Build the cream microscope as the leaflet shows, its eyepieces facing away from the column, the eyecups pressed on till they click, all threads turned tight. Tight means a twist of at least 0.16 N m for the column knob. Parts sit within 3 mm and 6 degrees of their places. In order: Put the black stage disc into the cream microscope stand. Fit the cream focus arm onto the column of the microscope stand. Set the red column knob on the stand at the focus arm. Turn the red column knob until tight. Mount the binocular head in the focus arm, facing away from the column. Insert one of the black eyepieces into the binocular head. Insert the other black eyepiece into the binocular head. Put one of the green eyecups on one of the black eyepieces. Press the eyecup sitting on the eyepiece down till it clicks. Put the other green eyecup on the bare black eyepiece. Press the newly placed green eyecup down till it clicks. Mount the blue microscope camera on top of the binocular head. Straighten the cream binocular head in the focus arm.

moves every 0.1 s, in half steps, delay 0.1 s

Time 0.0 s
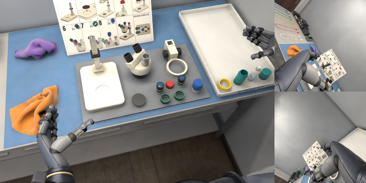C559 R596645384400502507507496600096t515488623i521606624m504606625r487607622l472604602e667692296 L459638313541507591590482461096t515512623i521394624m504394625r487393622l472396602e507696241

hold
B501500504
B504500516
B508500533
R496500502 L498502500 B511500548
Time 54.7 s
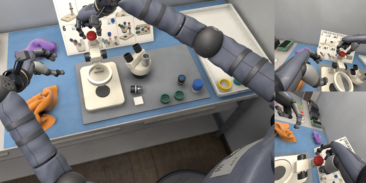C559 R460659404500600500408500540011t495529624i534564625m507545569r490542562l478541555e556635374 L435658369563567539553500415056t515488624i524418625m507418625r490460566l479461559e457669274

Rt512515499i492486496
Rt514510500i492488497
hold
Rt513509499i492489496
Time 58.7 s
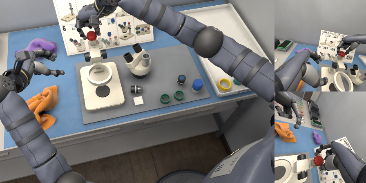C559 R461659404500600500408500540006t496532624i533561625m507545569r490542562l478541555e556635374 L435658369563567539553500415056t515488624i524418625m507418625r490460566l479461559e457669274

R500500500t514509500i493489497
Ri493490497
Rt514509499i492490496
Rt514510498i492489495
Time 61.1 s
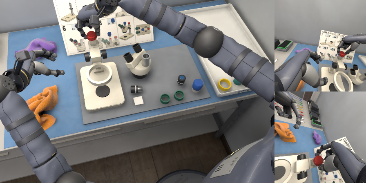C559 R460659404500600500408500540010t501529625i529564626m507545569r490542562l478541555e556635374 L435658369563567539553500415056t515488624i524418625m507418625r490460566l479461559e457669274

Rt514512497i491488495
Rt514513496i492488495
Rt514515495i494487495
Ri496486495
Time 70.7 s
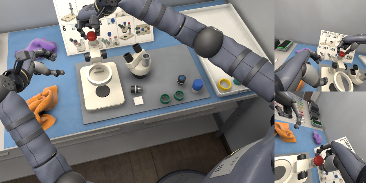C559 R461659404500600500408500540008t499530625i530563625m507545569r490542562l478541555e556635374 L435658369563567539553500415056t515488624i524418625m507418625r490460566l479461559e457669274

Rt514511497i491489495
Rt515512497i491489495
Rt515513496i492488495
Rt515515496i494487496
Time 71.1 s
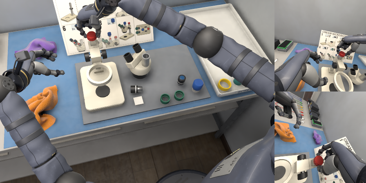C559 R460660404500600500408500540016t506525625i521568625m507545569r490542562l478541555e556636374 L435658369563567539553500415056t515488624i524418625m507418625r490460566l479461559e457669274

Ri496485496
Rt510517495i498485496
Rt502499499i498502499
Rt500496499i499504499
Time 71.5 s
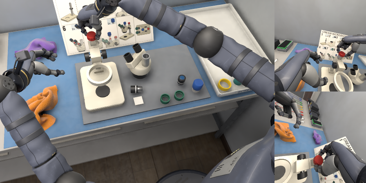C559 R461660405500600500408500540019t515524625i515570625m507545569r490542562l478541555e556636374 L435658369563567539553500415056t515488624i524418625m507418625r490460566l479461559e457669274

Rt497496500i502504500
Rt491499500i508501500
Rt485504500i514496500
Rt483509500i516492500
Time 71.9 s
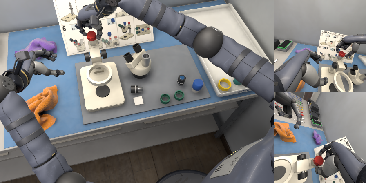C559 R460659404500600500408500540022t506521624i523572625m507545569r490542562l478541555e556635374 L435658369563567539553500415056t515488624i524418625m507418625r490460566l479461559e457669274

Rt489510500i511491500
Rt499511500i502490500
Rt508514499i494487497
Rt512515499i491485496
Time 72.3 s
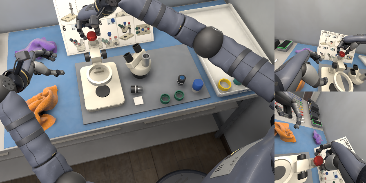C559 R461660404500600500408500540006t497532625i532561625m507545569r490542562l478541555e556635374 L435658369563567539553500415056t515488624i524418625m507418625r490460566l479461559e457669274

Rt514510500i493489497
Rt514509499i493489496
Rt514509499i492489496
Rt514510498i491489495
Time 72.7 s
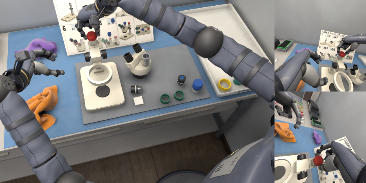C559 R460660404500600500408500540009t500530625i530563626m507545569r490542562l478541555e556636374 L435658369563567539553500415056t515488624i524418625m507418625r490460566l479461559e457669274

Rt514511497i491489495
Rt515513496i492488495
Rt514515495i493487495
Rt513516495i494486495
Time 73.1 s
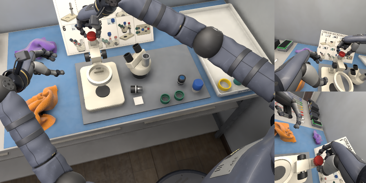C559 R460660404500600500408500540017t508525625i520568625m507545569r490542562l478541555e556636374 L435658369563567539553500415056t515488624i524418625m507418625r490460566l479461559e457669274

Rt511517496
Rt503500500i497501500
Rt501497499i500504500
Rt500496499i501504500
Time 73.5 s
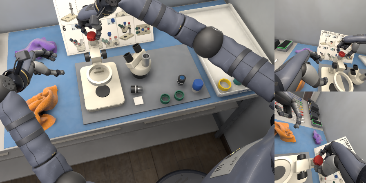C559 R460660404500600500408500540021t514522625i515571625m507545569r490542562l478541555e556636374 L435658369563567539553500415056t515488624i524418625m507418625r490460566l479461559e457669274

Rt495498500i506502500
Rt488502500i512498500
Rt483507500i516493500
Rt485509500i514491500
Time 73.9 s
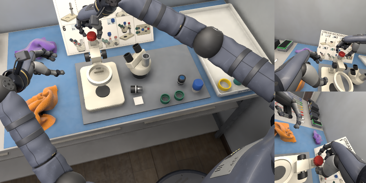C559 R460660404500600500408500540020t502523624i527570625m507545569r490542562l478541555e556635374 L435658369563567539553500415056t515488624i524418625m507418625r490460566l479461559e457669274

Rt494510500i506491499
Rt505513500i497488498
Rt511516499i491486496
Rt514510500
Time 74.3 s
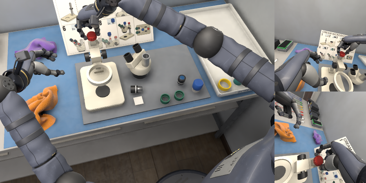C559 R461660404500600500408500540006t497532625i532561625m507545569r490542562l478541555e556635374 L435658369563567539553500415056t515488624i524418625m507418625r490460566l479461559e457669274

hold
Rt514509499i493489496
Rt514510498i492489496
Rt515511497i491489495
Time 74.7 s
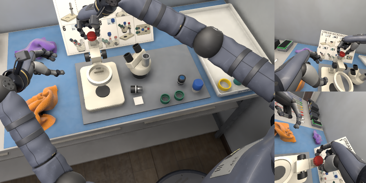C559 R460659404500600500408500540010t501529625i529563625m507545569r490542562l478541555e556635374 L435658369563567539553500415056t515488624i524418625m507418625r490460566l479461559e457669274

Rt515512496i491489495
Rt515514496i492488495
Rt513515496i493487496
Rt511517496
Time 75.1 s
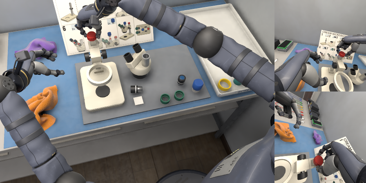C559 R460660404500600500408500540017t510524625i519568625m507545569r490542562l478541555e556636374 L435658369563567539553500415056t515488624i524418625m507418625r490460566l479461559e457669274

Rt504501499i496501500
Rt502498499i498503500
Rt501496499i499504500
Rt498498500i503503500
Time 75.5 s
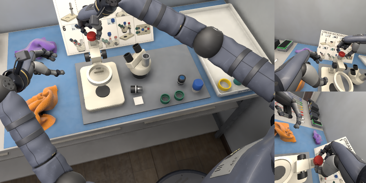C559 R461660404500600500408500540022t514521624i515572625m507545569r490542562l478541555e556636374 L435658369563567539553500415056t515488624i524418625m507418625r490460566l479461559e457669274

Rt491500500i510500500
Rt484505500i515495500
Rt483509500i515491500
Rt490510500i509491500
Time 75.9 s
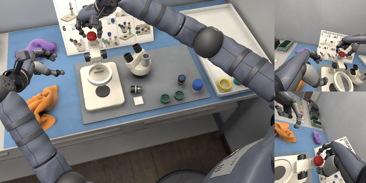C559 R460660404500600500408500540017t498524624i530568626m507545569r490542562l478541555e556635374 L435658369563567539553500415056t515488624i524418625m507418625r490460566l479461559e457669274

Rt501512500i500489498
Rt510515499i493486496
Rt512515499i491486496
Rt514509500i493489497
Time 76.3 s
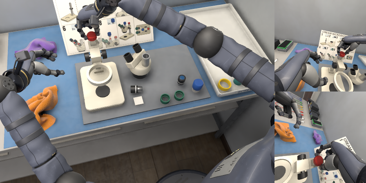C559 R460660404500600500408500540005t497533624i531561625m507545569r490542562l478541555e556636374 L435658369563567539553500415056t515488624i524418625m507418625r490460566l479461559e457669274

Ri493490496
Rt515509499i493489496
Rt514510497i492489495
Rt515511496i492489495
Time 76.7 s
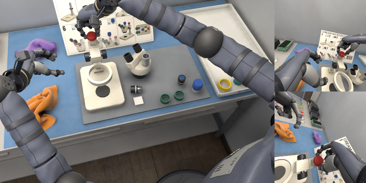C559 R460660404500600500408500540011t502529625i528564626m507545569r490542562l478541555e556635374 L435658369563567539553500415056t515488624i524418625m507418625r490460566l479461559e457669274

Rt515513496i492488495
Rt514514496i493487496
Rt512516496i494486496
Rt510517496
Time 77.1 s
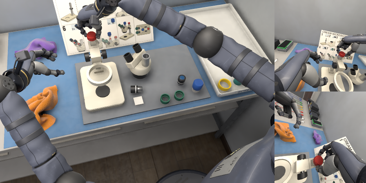C559 R460660404500600500408500540017t511524625i518568625m507545569r490542562l478541555e556636374 L435658369563567539553500415056t515488624i524418625m507418625r490460566l479461559e457669274

Rt503499499i497502499
Rt501496499i499505500
Rt499496499i501504500
Rt494499500i507502500
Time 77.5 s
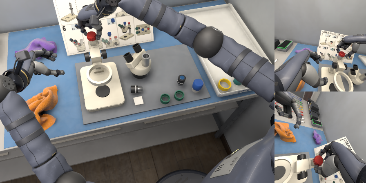C559 R460660404500600500408500540023t514521624i515572625m507545569r490542562l478541555e556636374 L435658369563567539553500415056t515488624i524418625m507418625r490460566l479461559e457669274

Rt486503500i513497500
Rt483508500i517493500
Rt487510500i512491500
Rt496511500i504490499
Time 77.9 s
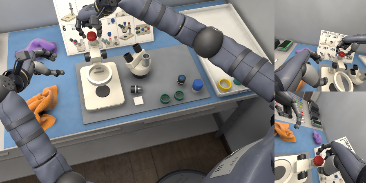C559 R460660404500600500408500540014t496526624i533567625m507545569r490542562l478541555e556635374 L435658369563567539553500415056t515488624i524418625m507418625r490460566l479461559e457669274

Rt506513500i495487498
Rt512515499i492485496
Rt514510500i492489497
hold
